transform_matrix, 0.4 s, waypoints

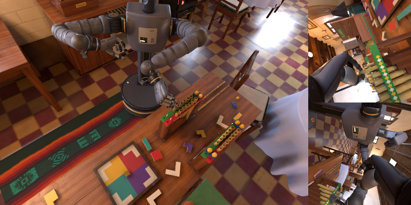R 418 -122 1120, 31 84 -44, -93 35 2, 14, tips 15 27 124, 15 67 125, 6 43 74, -10 40 66, -21 39 60. L 676 139 1053, 24 88 -42, -97 26 0, 3, tips 16 -33 124, 16 -56 126, 6 -44 66, -10 -42 60, -22 -41 54. Base. Camera 1095 -18 1730, -53 7 -84, 1 100 8
right matrix: -0.175 -0.935 0.309 0.418 -0.407 0.354 0.842 -0.122 -0.897 0.022 -0.442 1.120; gripper: 0.014; thumb: 0.015 0.027 0.124; index: 0.015 0.067 0.125; middle: 0.006 0.043 0.074; ring: -0.010 0.040 0.066; little: -0.021 0.039 0.060
left matrix: -0.105 -0.966 0.238 0.676 -0.404 0.260 0.877 0.139 -0.909 -0.004 -0.417 1.053; gripper: 0.003; thumb: 0.016 -0.033 0.124; index: 0.016 -0.056 0.126; middle: 0.006 -0.044 0.066; ring: -0.010 -0.042 0.060; little: -0.022 -0.041 0.054
base: 0.000 0.000 0.000

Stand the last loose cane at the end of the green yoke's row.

right matrix: -0.173 -0.935 0.310 0.418 -0.407 0.354 0.842 -0.121 -0.897 0.019 -0.442 1.121; gripper: 0.013; thumb: 0.015 0.026 0.124; middle: 0.006 0.044 0.074; little: -0.021 0.039 0.059
left matrix: -0.105 -0.966 0.238 0.676 -0.404 0.260 0.877 0.139 -0.909 -0.004 -0.417 1.039; gripper: 0.000; thumb: 0.017 -0.040 0.122; index: 0.017 -0.050 0.124; middle: 0.006 -0.044 0.067; ring: -0.010 -0.041 0.060; little: -0.021 -0.040 0.053
base: 0.000 0.000 0.001
